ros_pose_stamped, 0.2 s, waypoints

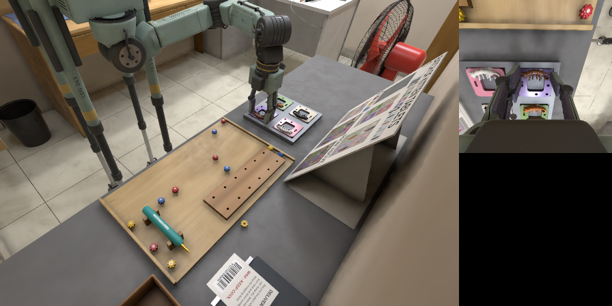R 613 228 38, 0 -1 -100, -100 -8 0, 55. Base. Camera 996 -302 520, -48 50 -72, 70 72 3
pose: {position: {x: 0.6131, y: 0.2282, z: 0.0381}, orientation: {x: 0.736, y: -0.677, z: 0.001, w: 0.003}}
gripper: {position: 0.0547}
base: {forward: 0.0000, left: 0.0000, turn_left: 0.000}

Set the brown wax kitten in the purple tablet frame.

pose: {position: {x: 0.6131, y: 0.2282, z: 0.0401}, orientation: {x: 0.736, y: -0.677, z: 0.001, w: 0.002}}
gripper: {position: 0.0472}
